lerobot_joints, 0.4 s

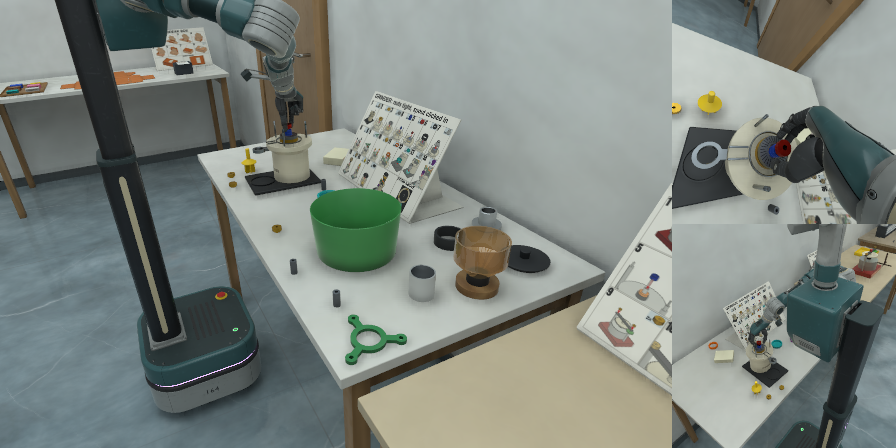R joints 68 51 -105 118 46 -36 25, 410 -51 931, -2 -2 -100, 53 85 -3, 32, tips 15 23 125, 24 70 125, 6 70 125, -10 40 64, -22 39 59. Torso joints 844. Base. Camera -42 -1395 1333, 36 80 -48, 90 -43 -4
{"j1.pos": 67.9, "j2.pos": 51.3, "j3.pos": -105.2, "j4.pos": 117.7, "j5.pos": 45.5, "j6.pos": -35.9, "j7.pos": 25.4, "grip.pos": 33, "thumb_x.pos": 14.5, "thumb_y.pos": 23.3, "thumb_z.pos": 124.6, "index_x.pos": 23.9, "index_y.pos": 70.2, "index_z.pos": 125.4, "middle_x.pos": 5.9, "middle_y.pos": 69.8, "middle_z.pos": 125.5, "ring_x.pos": -10.1, "ring_y.pos": 40.2, "ring_z.pos": 63.7, "little_x.pos": -21.7, "little_y.pos": 39.4, "little_z.pos": 58.6, "t1.pos": 843.7, "forward.pos": 0.0, "left.pos": 0.0, "turn_left.pos": 0.0}

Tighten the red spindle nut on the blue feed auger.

{"j1.pos": 82.3, "j2.pos": 46.2, "j3.pos": -120.0, "j4.pos": 109.0, "j5.pos": 91.6, "j6.pos": -25.4, "j7.pos": -30.3, "grip.pos": 33, "thumb_x.pos": 14.6, "thumb_y.pos": 23.4, "thumb_z.pos": 124.6, "index_x.pos": 23.9, "index_y.pos": 70.8, "index_z.pos": 125.9, "middle_x.pos": 6.0, "middle_y.pos": 69.5, "middle_z.pos": 125.8, "ring_x.pos": -10.2, "ring_y.pos": 40.3, "ring_z.pos": 65.1, "little_x.pos": -21.5, "little_y.pos": 39.5, "little_z.pos": 59.5, "t1.pos": 844.4, "forward.pos": -0.1, "left.pos": 0.0, "turn_left.pos": 0.0}
